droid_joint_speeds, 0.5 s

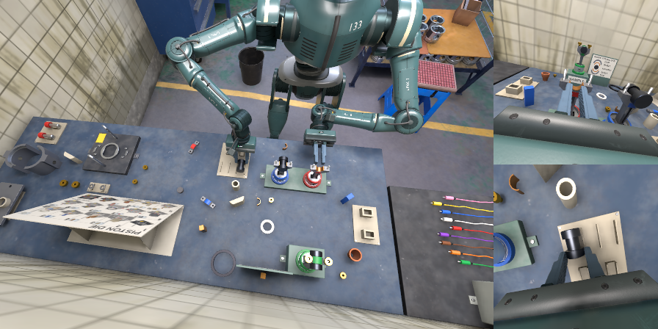R joints 86 62 -110 115 64 -62 62, 441 -271 868, 26 0 -97, 0 -100 0, 33. L joints 55 19 -105 114 -40 -102 98, 454 24 959, 100 1 0, 1 -100 -1, 14. Torso joints 417. Base. Camera 827 -167 1697, -40 -9 -91, -13 99 -4

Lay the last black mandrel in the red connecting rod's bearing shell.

[0.37, -0.10, 0.25, 0.00, 0.47, -0.42, -0.10, 0.80, 0.10, 0.40, 0.55, 0.62, 1.05, 0.04, -0.39, 0.87, 0.003, 0.000, 0.000, 0.000]
